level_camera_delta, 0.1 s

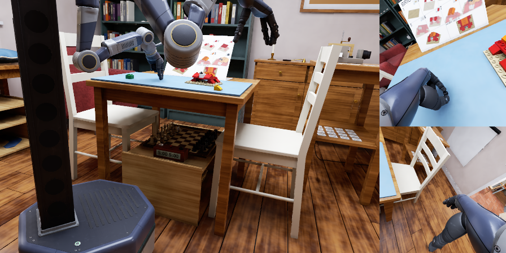R 199 -29 868, 0 100 0, 96 0 29, 96, tips 15 -12 123, 21 106 124, 4 106 125, -13 107 122, -28 104 102. L -144 165 1400, 20 98 -3, -14 0 -99, 3, tips 15 -33 125, 16 -59 126, 6 -44 66, -10 -41 59, -22 -41 53. Base. Camera 912, 2 30 96, 100 -5 0

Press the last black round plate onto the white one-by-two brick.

R500500500 L499501500498500482497t501492498i501508498m500500501r500500500l500500500 B500500500
